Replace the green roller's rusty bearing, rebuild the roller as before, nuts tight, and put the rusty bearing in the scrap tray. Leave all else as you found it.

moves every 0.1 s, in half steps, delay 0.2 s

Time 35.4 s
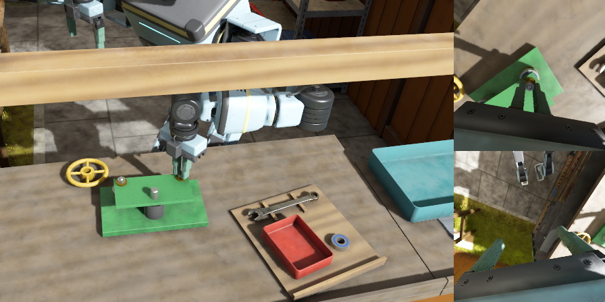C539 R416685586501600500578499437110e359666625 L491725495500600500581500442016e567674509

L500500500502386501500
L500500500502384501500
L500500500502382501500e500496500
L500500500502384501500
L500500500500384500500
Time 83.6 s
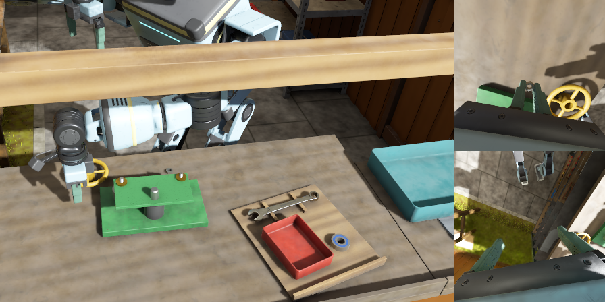C539 R416685586501600500578499437110e359666626 L427739480500600500474500596016e500677506

L500510500500504500500
L501500498
hold
L500500500
L500504500
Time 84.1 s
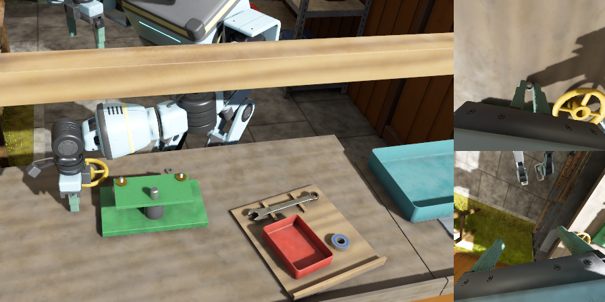C539 R416685586501600500578499437110e359666625 L426745480500600500484500599016e498681507

L500508500
L500512500
L500512500
L500512500
L500500500
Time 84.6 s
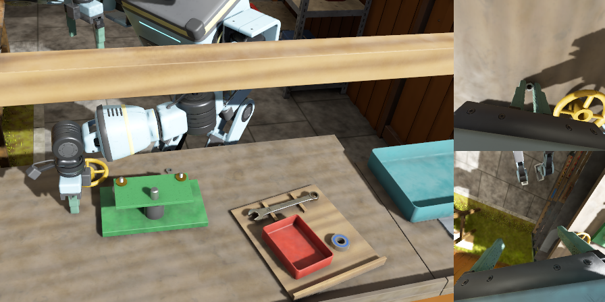C539 R416685586501600500578499437110e359666626 L426747480500600500484500599016e498682507

hold
hold
hold
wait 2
L500500500500500500511
hold
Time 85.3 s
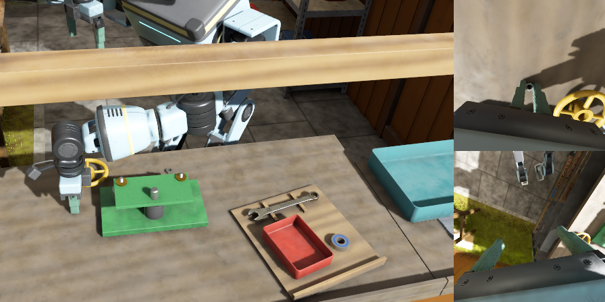C539 R416685586501600500578499437110e359666626 L426747480500600500484500599016e497682507

hold
hold
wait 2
L500468500500500500540
L503434500500500500540
L516404502500500500540
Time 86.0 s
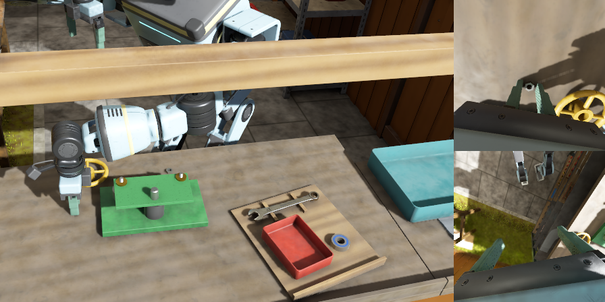C539 R416685586501600500578499437110e359666626 L426746480500600500484500599027e498682507

L535398506500498500540
L567410506500498500540
L596434507502496501537
L617456508502496501500
L623472510501496498500
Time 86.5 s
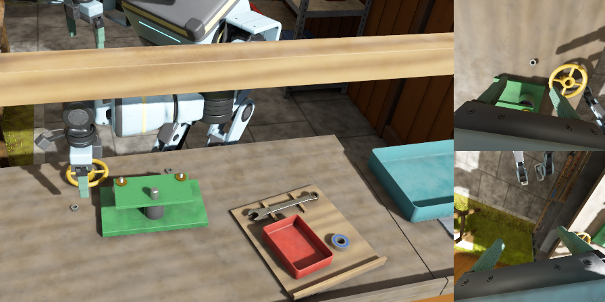C539 R416685586501600500578499437110e359666626 L437722480500600499482501598094e507671504

L622488512501496498500
L618500511
L596506507500498500500e595500512
L568506505500498500500e565498512
L535504503501498498500e534502507
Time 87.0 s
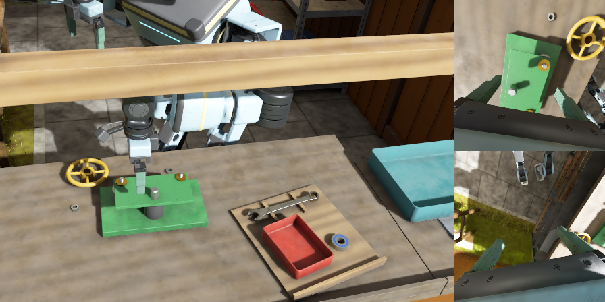C539 R416685586501600500578499437110e359666626 L468717483500600500479500598110e540669501

hold
hold
hold
L500526500503500500500
L498550499504500501500
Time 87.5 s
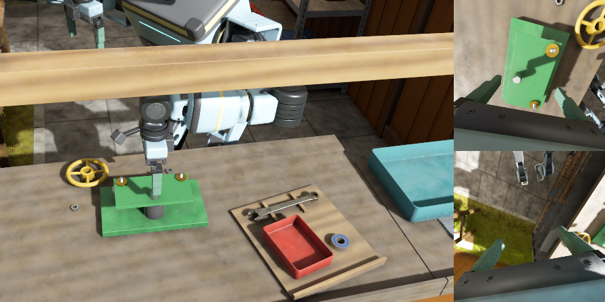C539 R416685586501600500578499437110e359666626 L475718483500600500478500598110e549669503

L498558499504500501500
L498548499
L500528500502500501500
L500510500
hold
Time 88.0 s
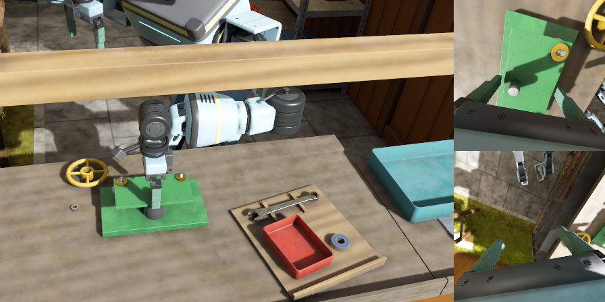C539 R416685586501600500578499437110e359666626 L475729483500600503478497598110e549674502

hold
L500500500500500500460
L500500500500500500460
L500500500500500500460
L500500500500500500490
L500500500500500500490
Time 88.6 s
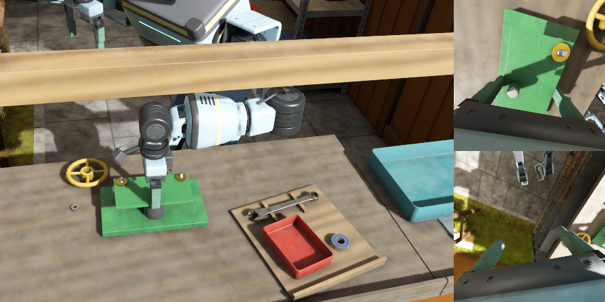C539 R416685586501600500578499437110e359666626 L474730483499600503478497598099e549674502

L500500500500500500490
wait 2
L500480500
L501458498
L501436496
L504428491
L513434475497500500500
L524446453
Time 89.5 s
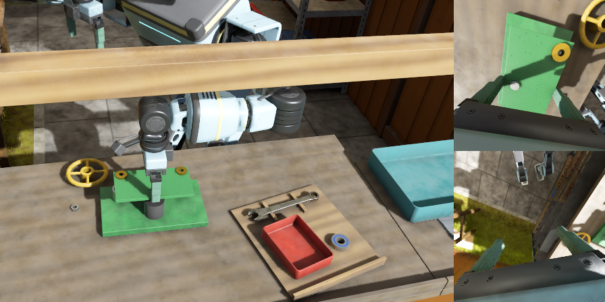C539 R416685586501600500578499437110e359666626 L475723483500600504479496598099e549672503

L535466434
L543488420497500500500e506496502
L549506415e506500502
L550514413e498502499
L549516412497498498500
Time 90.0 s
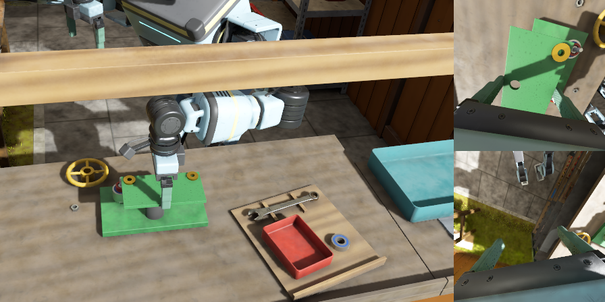C539 R416685586501600500578499437110e359666626 L483716467499600502479498598099e550670503

L545522417
L535538434497500500500
L523560455
L512576477
L503582492498500499500
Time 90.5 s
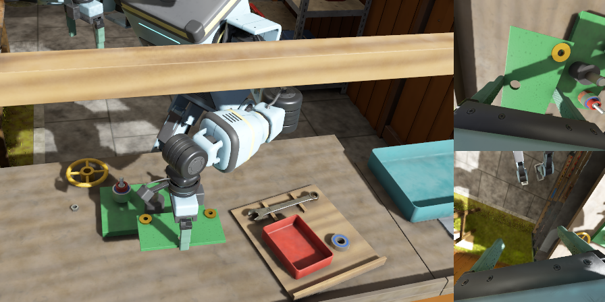C539 R416685586501600500578499437110e359666625 L494725445500600501478499598099e547673502

L500570500
L499552502
L498522503
L498502503
hold
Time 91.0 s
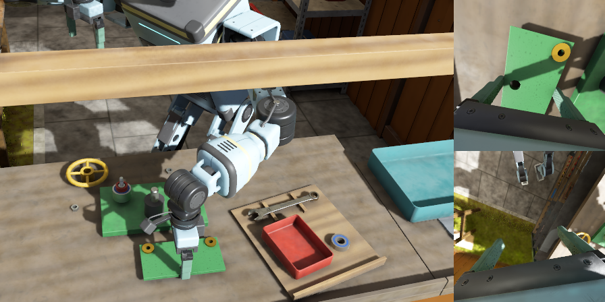C539 R416685586501600500578499437110e359667625 L496745443500600500478500598099e545681501

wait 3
L499490502
hold
L499490502
hold
hold
L500494503
L500498503
L500502503
L500502500
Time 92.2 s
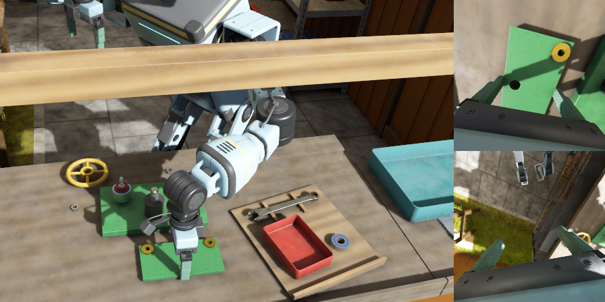C539 R416685586501600500578499437110e359667625 L495745443500600500478500598099e545682501

L500504500
L499492502
hold
L500492500
hold
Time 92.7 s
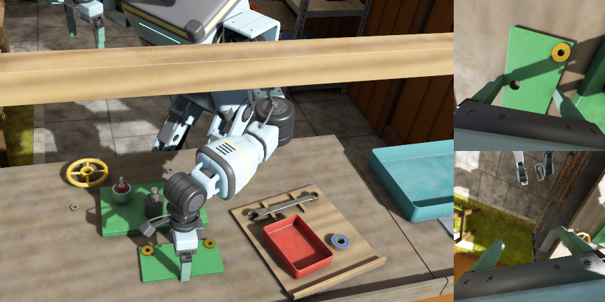C539 R416685586501600500578499437110e359667625 L495747444500600501478499598099e545682501

hold
hold
L500498500500500500511
hold
hold
L502504501
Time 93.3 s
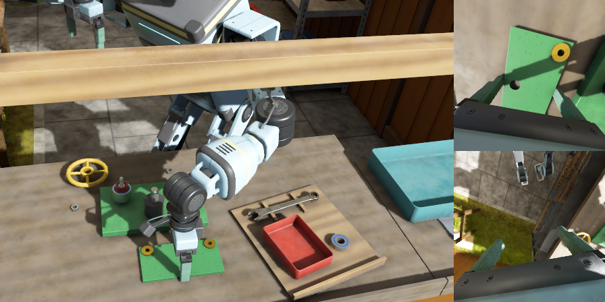C539 R416685586501600500578499437110e359666625 L495746443500600500478500598108e545682501

hold
hold
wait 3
L501502498
hold
hold
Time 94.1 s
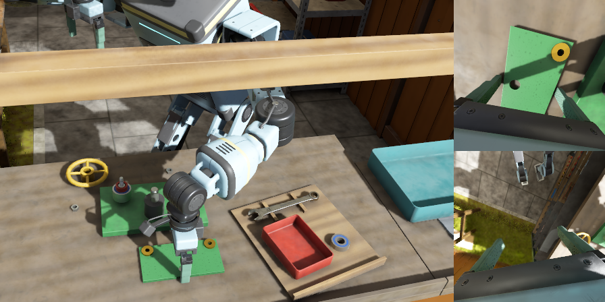C539 R416685586501600500578499437110e359667625 L495746444500600500478500598110e545682501

hold
L499466504499504502500
L499430512499512502500
L497404535497538500500
L496400564498568499500
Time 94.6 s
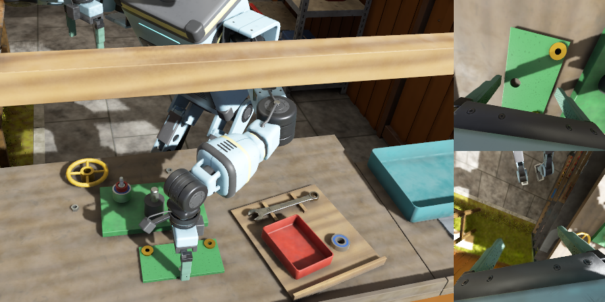C539 R416685586501600500578499437110e359667625 L495742444499600500481500598110e546681502

L492402586498592499500
L492416600501608498500
L490442609501614498500e543482516
L490470613500614497500e540488516
L489504618500612497500
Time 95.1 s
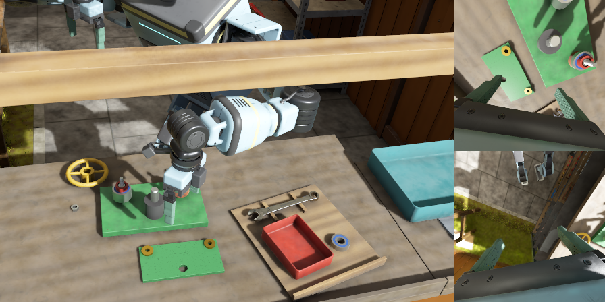C539 R416685586501600500578499437110e359667625 L494718464499600499553501585110e558673505

L489528615501606498500
L491532595503586500500
L493526569503562500500
L496514536501532498500
L498506513501512498500
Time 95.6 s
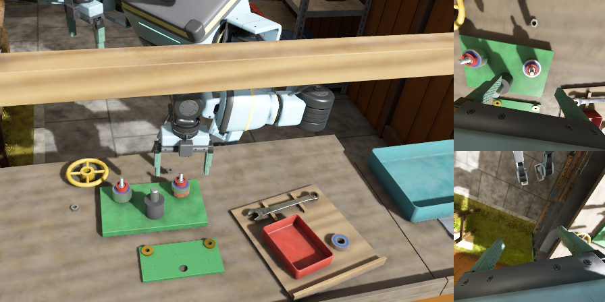C539 R416685586501600500578499437110e359667625 L492720492499600499600501509110e567674509

hold
L500500500
L500502500502498501460
L500518500500498500460
L500538500500500500461
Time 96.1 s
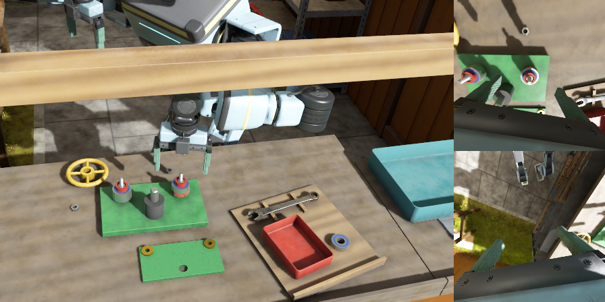C539 R416685586501600500578499437110e359666625 L491721495500600499600500500109e567675509

L499548502
L499548502
L499542502e500504500
L500534500
L500520500
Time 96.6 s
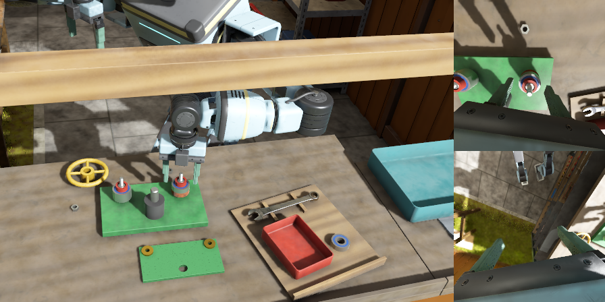C539 R416685586501600500578499437110e359666625 L491732495500600500600500500064e567678509

hold
hold
hold
L500500500501500498460
L500500500501500498460
L500500500500500500460
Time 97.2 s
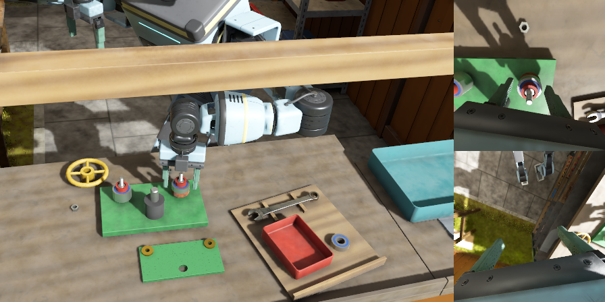C539 R416685586501600500578499437110e359666625 L491735496500600500600500500064e567678509

L500500500499500502460
L500500500500500500490
L498500499500500500490
L498500499500500500490
hold
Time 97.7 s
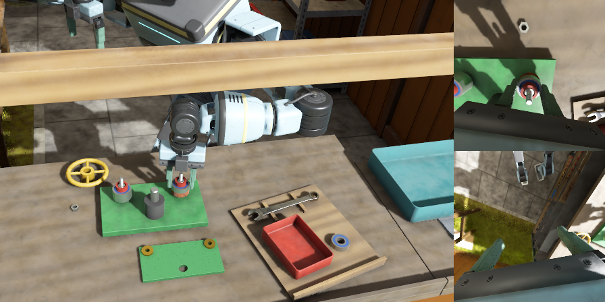C539 R416685586501600500578499437110e359666625 L491735496500600500600500500045e567678509

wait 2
L500478500
L500456500
L500442500
L498440503
L490440510
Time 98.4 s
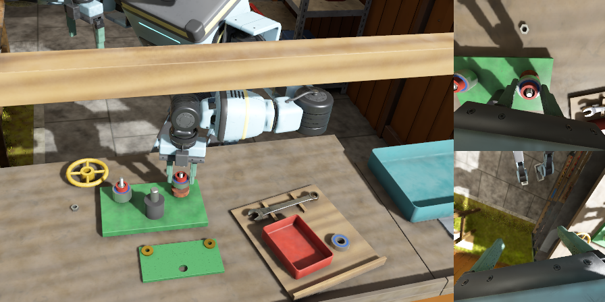C539 R416685586501600500578499437110e359666625 L491730496500600500600500500045e567677509

L479446519
L461476536
L441508554e451492479
L429536567e440494477
L423546573
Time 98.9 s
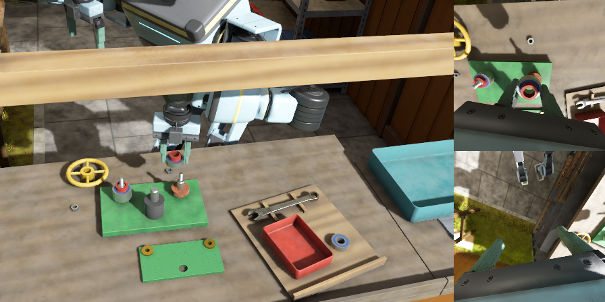C539 R416685586501600500578499437110e359666625 L485718501500600500600500500045e563673507

L421552576502500501500
L424554571
L439558557
L455560542e443520493
L475558524e465520497
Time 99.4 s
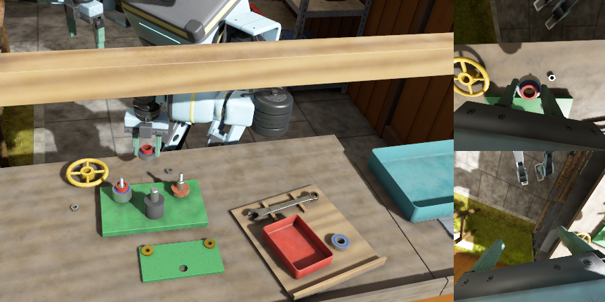C539 R416685586501600500578499437110e359666625 L465732521500600500600500500045e542675501

L487552511
L496534505
hold
hold
hold
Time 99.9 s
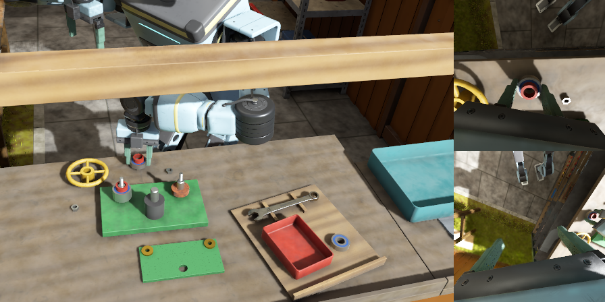C539 R416685586501600500578499437110e359667625 L460744526500600500600500500045e533681500

hold
L501504498
L500508500
L500510500
L500510500
L500512500
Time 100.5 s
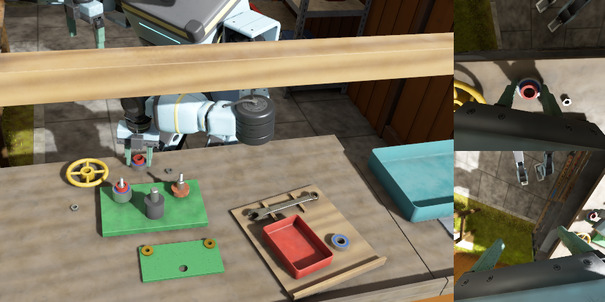C539 R416685586501600500578499437110e359667625 L460745526500600500600500500045e533681500

L500500500
hold
hold
hold
hold
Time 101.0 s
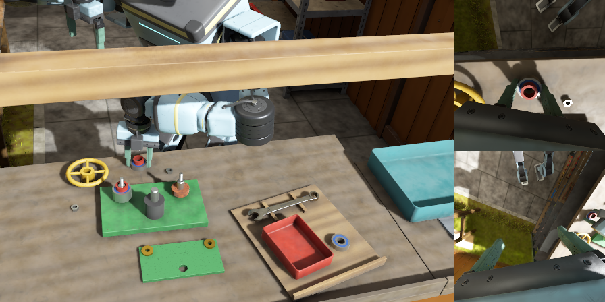C539 R416685586501600500578499437110e359667625 L460746526500600500600500500045e533682500

hold
L500500500500500500519
hold
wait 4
L501466498
L507430493
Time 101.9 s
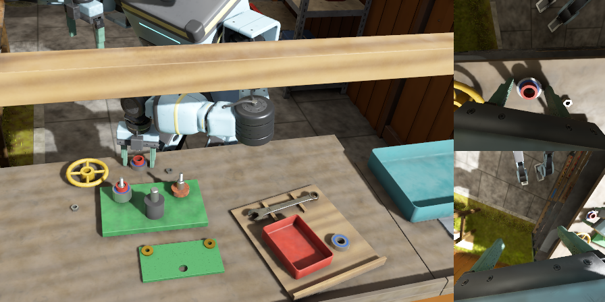C539 R416685586501600500578499437110e359667625 L460746526500600500600500500064e533682500

L528414475
L551416453
L572432431
L587450417e597484523
L592468413e598490529
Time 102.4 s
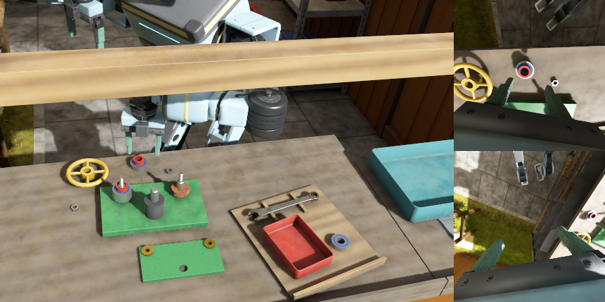C539 R416685586501600500578499437110e359667625 L466730520500600500600500500064e541675501

L590478417
L572492434
L549500452
L526504474
L509502491
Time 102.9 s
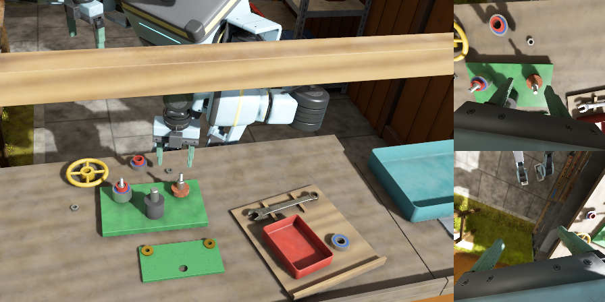C539 R416685586501600500578499437110e359667625 L488721499499600501600501500064e564674508

hold
hold
L500524500
L498548499
L498558499
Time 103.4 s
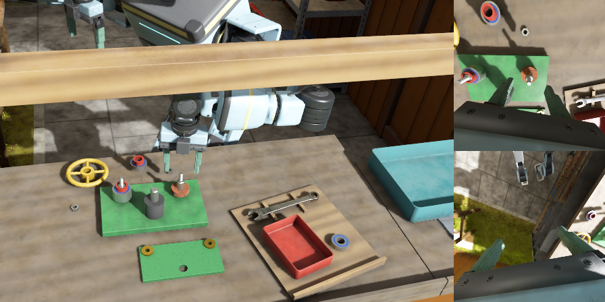C539 R416685586501600500578499437110e359667625 L491722495500600500600500500064e567675509

L500556497
L501552498
L500546500
L500528500
hold
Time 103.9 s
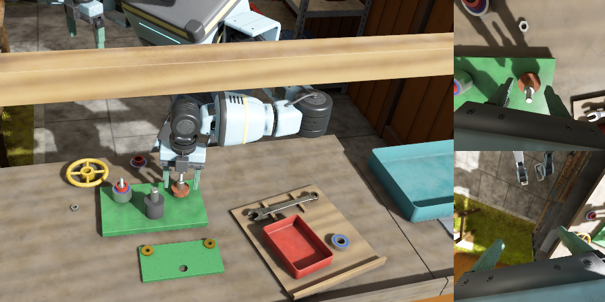C539 R416685586501600500578499437110e359667625 L491737495500600500600500500064e567679509

hold
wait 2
L500500500498500499460
L500500500498500499460
L500500500500500500460
L500500500500500500460
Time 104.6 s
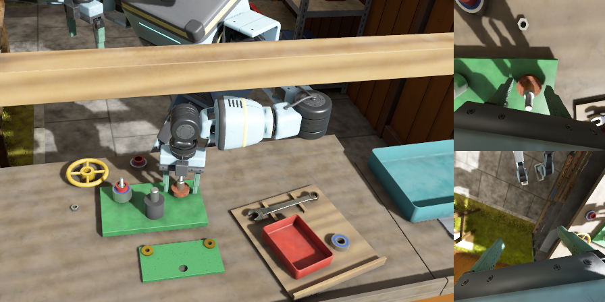C539 R416685586501600500578499437110e359667625 L492739495500600500600500500057e567680509

L500500500500500500490
L500500500500500500490
L500500500500500500490
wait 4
L500476500
L500452500
L500440500e500476500
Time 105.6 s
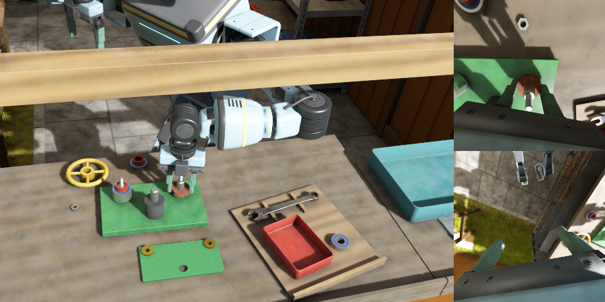C539 R416685586501600500578499437110e359667625 L491739495500600500600500500045e567680509

L502438501
L506432499
L515432493
L537450480
L562474466
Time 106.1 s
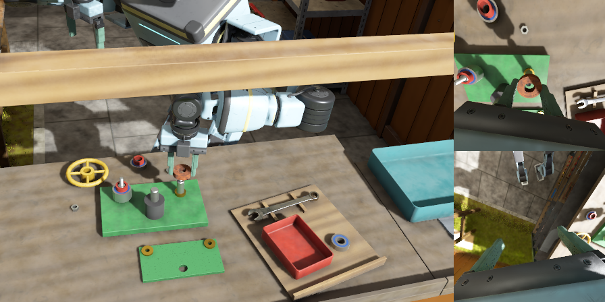C539 R416685586501600500578499437110e359667625 L492722495500600499600500500045e567675509

L587504454
L601526445
L609536441
L609534441
L611530442
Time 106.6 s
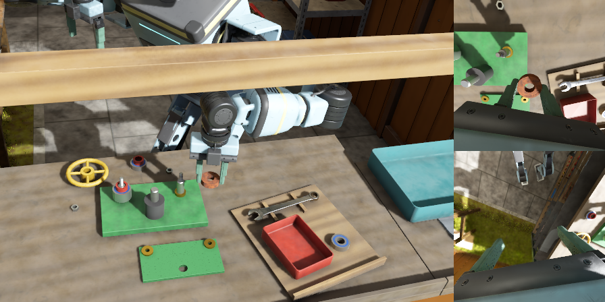C539 R416685586501600500578499437110e359667625 L512720483500600500600500500045e579677516

L609524441
L612518440
L612514440
L610510439
L603510443
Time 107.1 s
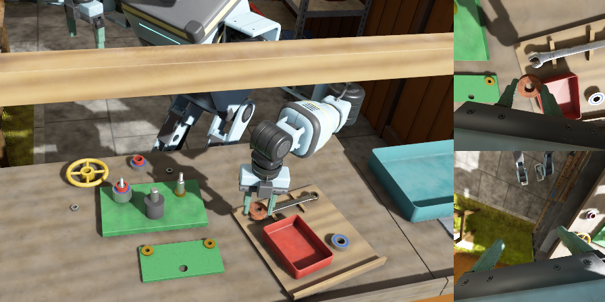C539 R416685586501600500578499437110e359667625 L542727467500600500600500500045e590680525

L582508455
L559506469
L529502484
L507500493
L498498499
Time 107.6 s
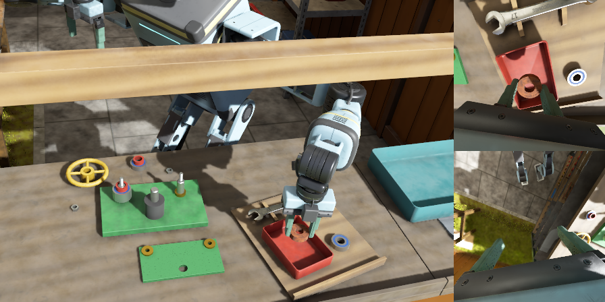C539 R416685586501600500578499437110e359667625 L564730455500600500600500500045e592680527

hold
hold
hold
L496524502
L495546504
L498554503
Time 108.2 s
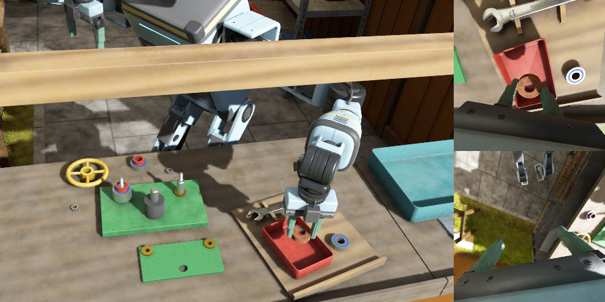C539 R416685586501600500578499437110e359667625 L565730454500600500600500500045e591680526

L499546502
L500526500
L500508500
hold
hold
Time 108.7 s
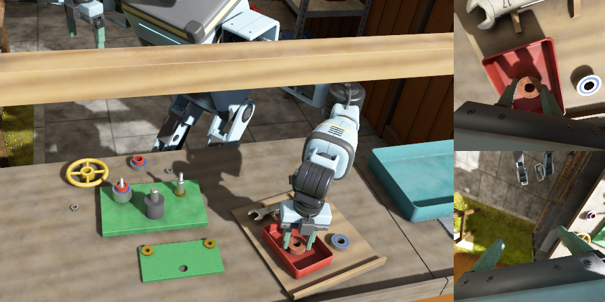C539 R416685586501600500578499437110e359667625 L564741455500600500600500500045e592681527

L500502500
L500506500
L500510500
L498510499
L498510499
L500500500
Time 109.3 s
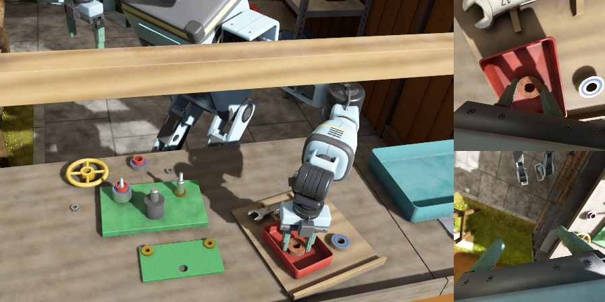C539 R416685586501600500578499437110e359667625 L564742455500600500600500500045e592681527

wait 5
L500500500500500500513
hold
hold
hold
hold
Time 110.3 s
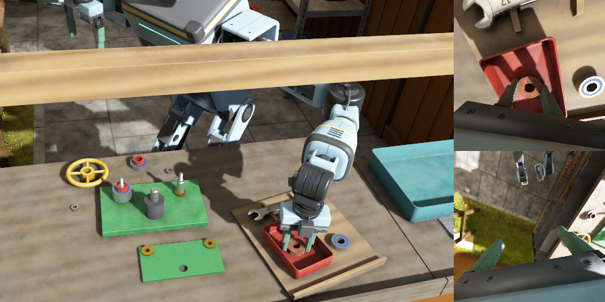C539 R416685586501600500578499437110e359667625 L564742455500600500600500500045e592681527

hold
hold
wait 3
L500472500500500500506
L502444501500498500500
L514432505503496500500
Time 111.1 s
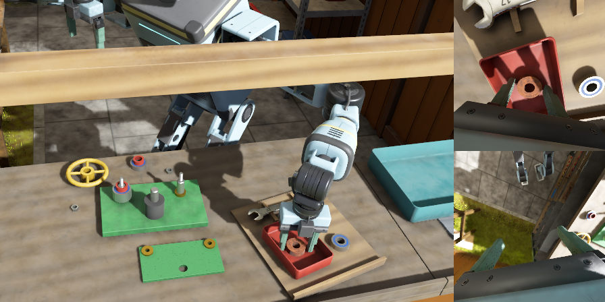C539 R416685586501600500578499437110e359667625 L564742455500600500600500500058e592681527

L530440509503494500500
L557468514500488500500
L579496520500484500500
L594516523500482500500
L591524524500482500500
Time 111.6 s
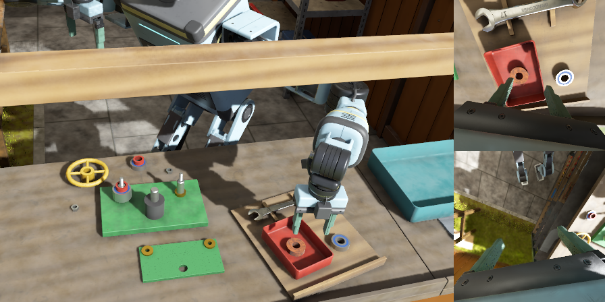C539 R416685586501600500578499437110e359667625 L573729457500600500600500507064e594680529

L575522519500484500500
L552514513500488500500
L527506507
L508502503
hold
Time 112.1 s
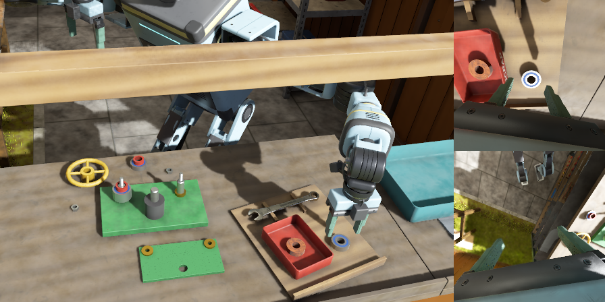C539 R416685586501600500578499437110e359667625 L592733462500600501598500521064e600679538

hold
L500520500e502508501
L500542500e500510500
L500548497
L500542500
L500524500
